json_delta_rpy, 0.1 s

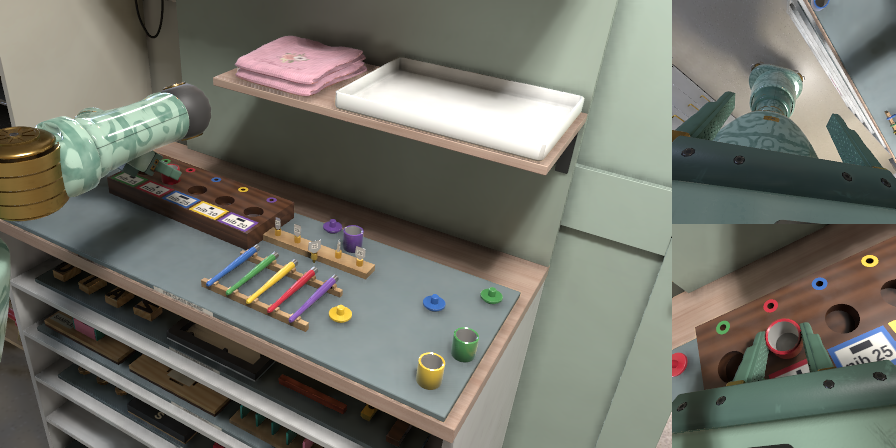R 599 -357 938, 46 -61 -65, -80 -61 0, 39. L 349 -1 1213, 0 0 -100, 0 -100 0, 110. Base. Camera -735 -529 1609, 84 -13 -52, -12 -99 5

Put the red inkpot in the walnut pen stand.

{"right": {"position": {"x": 0.4, "y": -0.1, "z": -2.2}, "grip": 0.26}}
